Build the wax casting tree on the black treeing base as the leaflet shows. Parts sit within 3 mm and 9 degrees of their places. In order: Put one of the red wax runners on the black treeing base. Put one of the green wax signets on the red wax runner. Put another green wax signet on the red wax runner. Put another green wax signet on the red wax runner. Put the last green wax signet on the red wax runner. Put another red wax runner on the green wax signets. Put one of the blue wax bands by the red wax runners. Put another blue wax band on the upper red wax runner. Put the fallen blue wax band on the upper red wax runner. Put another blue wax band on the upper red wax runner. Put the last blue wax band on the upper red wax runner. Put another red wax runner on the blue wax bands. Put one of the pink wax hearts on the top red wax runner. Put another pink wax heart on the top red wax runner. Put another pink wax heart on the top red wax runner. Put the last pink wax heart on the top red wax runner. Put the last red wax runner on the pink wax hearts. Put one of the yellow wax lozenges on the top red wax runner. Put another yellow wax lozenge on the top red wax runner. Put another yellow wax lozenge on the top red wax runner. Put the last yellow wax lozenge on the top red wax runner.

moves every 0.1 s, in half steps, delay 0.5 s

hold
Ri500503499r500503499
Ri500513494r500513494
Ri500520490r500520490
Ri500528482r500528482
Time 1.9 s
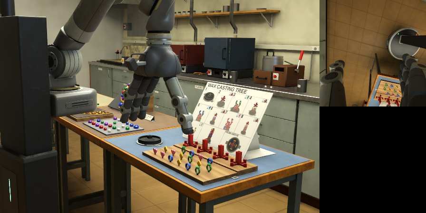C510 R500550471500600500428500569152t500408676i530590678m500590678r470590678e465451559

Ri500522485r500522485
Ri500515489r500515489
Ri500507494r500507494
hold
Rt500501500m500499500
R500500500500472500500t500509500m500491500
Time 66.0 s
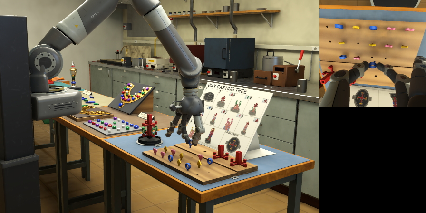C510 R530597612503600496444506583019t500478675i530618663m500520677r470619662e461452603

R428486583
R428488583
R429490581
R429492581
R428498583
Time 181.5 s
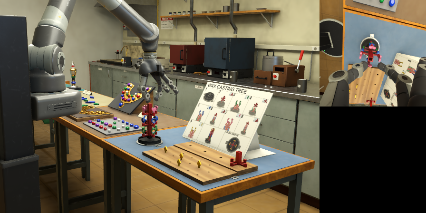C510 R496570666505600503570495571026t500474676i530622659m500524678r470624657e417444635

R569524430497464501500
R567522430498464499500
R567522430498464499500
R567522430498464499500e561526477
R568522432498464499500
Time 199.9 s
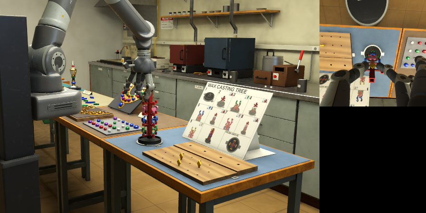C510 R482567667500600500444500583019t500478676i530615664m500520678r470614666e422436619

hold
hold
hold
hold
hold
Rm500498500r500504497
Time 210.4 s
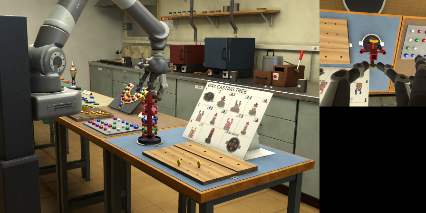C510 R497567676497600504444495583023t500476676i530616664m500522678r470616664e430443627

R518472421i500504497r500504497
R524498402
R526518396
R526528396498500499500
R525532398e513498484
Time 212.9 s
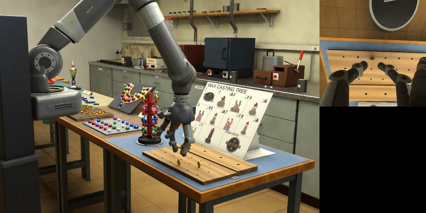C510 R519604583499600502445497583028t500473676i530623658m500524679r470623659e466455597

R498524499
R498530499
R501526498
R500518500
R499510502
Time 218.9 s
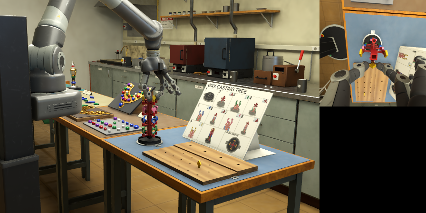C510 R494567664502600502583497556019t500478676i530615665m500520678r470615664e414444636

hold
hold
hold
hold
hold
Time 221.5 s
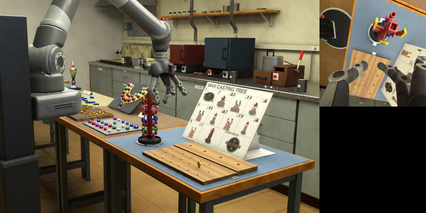C510 R504570645502600502561497579027t500474676i530619662m500524678r470624657e425442629

R532530435500464500500
R531530437498464499500e546516482
R531532437498464499500e547518480
R533532438500464500500e548518472
R535532434500464500500e549518468
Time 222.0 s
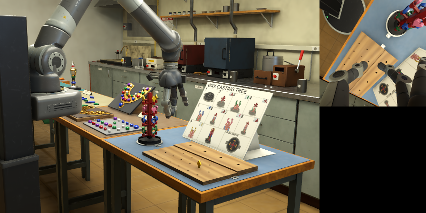C510 R515580624500600502526498597027t500474676i530624657m500524678r470624657e439445622

R533532433501462498500e548518465
R533532433501462498500
R536534432500464500500
R537538429500464500500
R537538429500464500500
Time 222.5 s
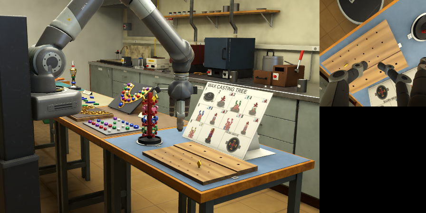C510 R523588608500600501494499600027t500474676i530624657m500524678r470624657e453450615

R534538432501466498500
R531538439501472498500
R521534457499480497500
R514524475498488499500
R506512491500494500500
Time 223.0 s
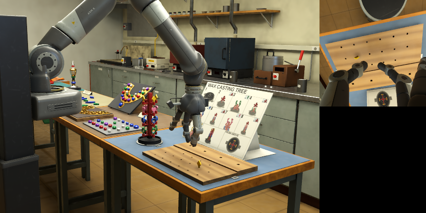C510 R534599588499600502456498590027t500474676i530624657m500524678r470624657e467457603

hold
hold
hold
hold
hold
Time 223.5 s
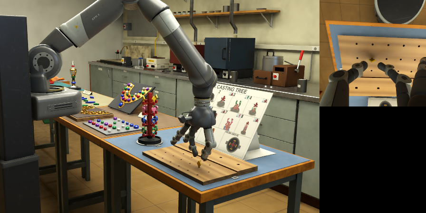C510 R538606579498600501444498583027t500474676i530624657m500524678r470624657e474464595

R498512499
R496524499
R499530497
R500526500
R500520500e508512507
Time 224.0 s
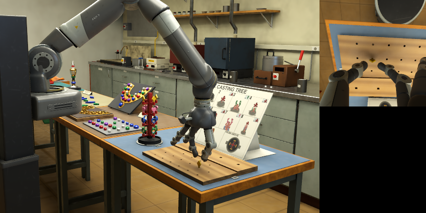C510 R538606579499600501444498583027t500474676i530624657m500524678r470624657e474463595

R500510500
R500504500
hold
hold
hold
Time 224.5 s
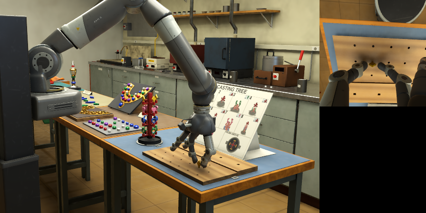C510 R538613579499600501444498583027t500474676i530624657m500524678r470624657e477467595

Rt500506500m500494500
hold
Rm500494500
Rt500502499m500497499
R500492500i500498502m500496498r500496503
R500480500i500497503r500494505
R493464512500506500500t500502499i500496503m500497499r500494505
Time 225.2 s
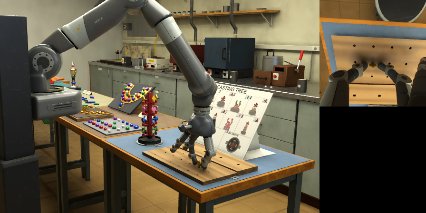C510 R538613579499600501444498583023t500476676i530624657m500522679r470624657e478468595

R483450532500514500500r500495504
R470442553498522499500i500498502
R461442571498530499500i500496503
R457444580500534500500
R457446582499534502500i500498502r500499501
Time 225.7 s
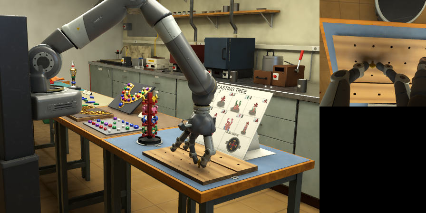C510 R537610579499600501445498583019t500477676i530622659m500519678r470620661e475465596

R457448582499534502500i500499501e435466554
R456450584499536502500e433470549
R457452582500536500500i500501499e434472541
R458452578500536500500e437474535
R459452576501536503500e439478529
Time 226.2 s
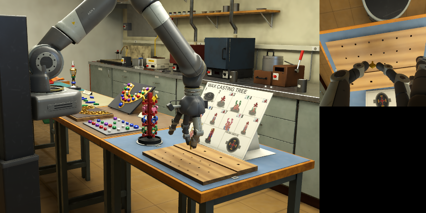C510 R528594596500600501468499595019t500477676i530616664m500519678r470616664e460452608

R458454578501536503500
R458454578500536500500
R459454576500536500500
R459454576499536502500
R461454577499538502500
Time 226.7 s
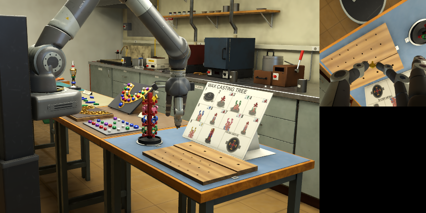C510 R516580619501600501502499600019t500477676i530615665m500519678r470616664e441444619

R460452579502538501500
R457452580502536501500
R455452581500536500500e452494513
R456454584499536502500e454498518
R454462587501534503500e460504521
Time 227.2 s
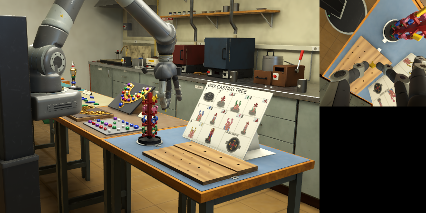C510 R505568640501600501536499593019t500477676i530616665m500519678r470616664e425439623

R454478589500534500500
R458506578500530500500
R469540557502526501500
R484554530502518501500
R496546511502510501500
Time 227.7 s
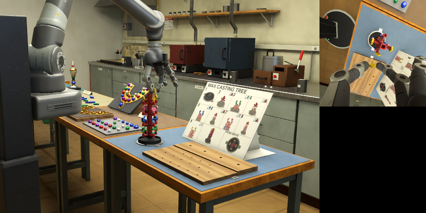C510 R492554665501600501569498573019t500477676i530616665m500519678r470616664e412438627

R499526502502506501500
R501510498
hold
hold
hold
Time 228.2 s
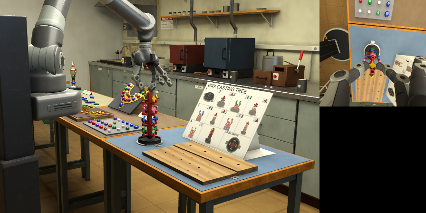C510 R484561678502600500582499557019t500477676i530616665m500519678r470616664e409444636

R500504500
R502508501499500502500
R502510501
R502510501
R500510500
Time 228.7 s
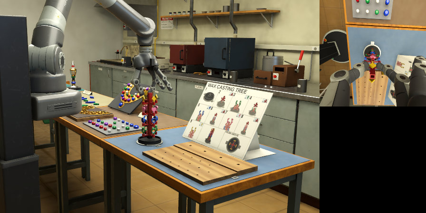C510 R485563678501600501583498556019t500477676i530616665m500519678r470616664e409444637

R498510499
R500510500
R500508500
hold
hold
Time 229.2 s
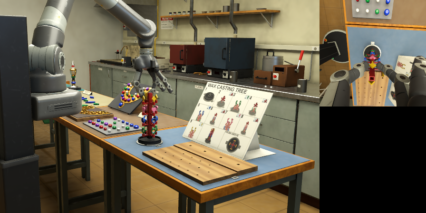C510 R485566679500600501583499556019t500477676i530616665m500519678r470616664e410445638

hold
hold
hold
hold
Rt500501500i500502498m500499500
R500498500t500501500i500501500m500499500
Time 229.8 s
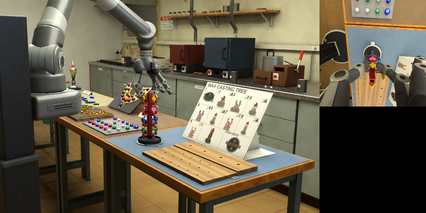C510 R485567679501600501583499556019t500477676i530616665m500519678r470616664e410446639

Rt500498500m500502500
R500496500t500497500i500501499m500503500
R500494500t500495500i500500501m500504500
R500490500t500492500i500502499m500508500r500503498
R500484500t500485500i500505496m500516500r500506495
R498474499r500506495
R491460494r500505495
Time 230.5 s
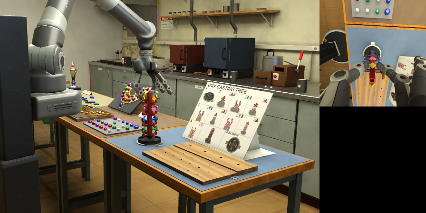C510 R485567679501600501583499556022t500476676i530615665m500521678r470616664e410445639

R480446486i500505495r500504496
R460440471i500504496e466464445
R443442460497500501500i500504496e460458426
R432448456e469454406
R432454454r500501500
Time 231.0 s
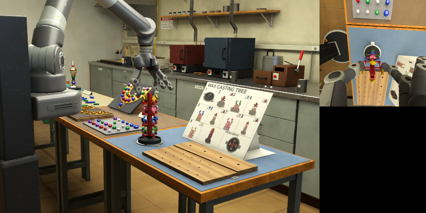C510 R484561678501600501583499556052t500461676i530620661m500537679r470622660e409443635

R438462456
R446472463
R462488476
R478500485
R488504493
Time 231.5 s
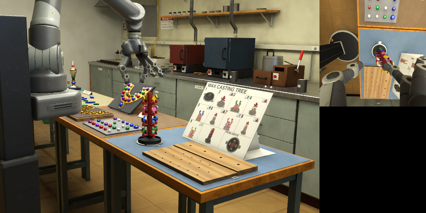C510 R467545667501600501583499556055t500460676i530620661m500538679r470625656e401431612

hold
R500500500
hold
hold
hold
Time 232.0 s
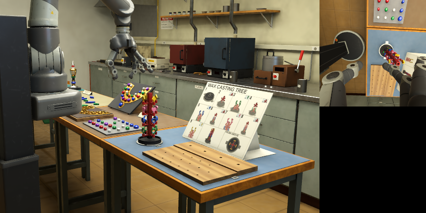C510 R460543662501600500583499556055t500460676i530620661m500538679r470625657e403427595

hold
hold
hold
hold
hold
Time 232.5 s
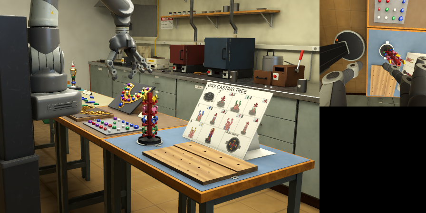C510 R460543662500600500583500556055t500460676i530620661m500538679r470625657e403427595

hold
hold
hold
hold
hold
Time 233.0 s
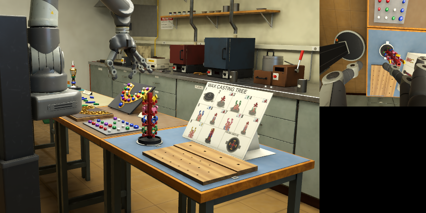C510 R460543662500600500583500556055t500460676i530620661m500538679r470625657e403427595

done
